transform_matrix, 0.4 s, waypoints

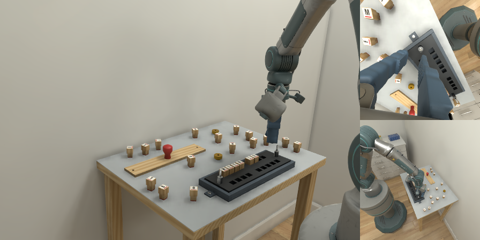R 407 -290 84, -2 3 -100, -52 85 3, 29. Camera -35 643 494, 63 -70 -34, -74 -67 2
matrix: -0.852 -0.524 -0.015 0.407 -0.524 0.851 0.025 -0.290 0.000 0.029 -1.000 0.084; gripper: 0.029

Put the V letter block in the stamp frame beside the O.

matrix: -0.946 0.325 0.002 0.396 0.325 0.945 0.018 -0.353 0.004 0.018 -1.000 0.084
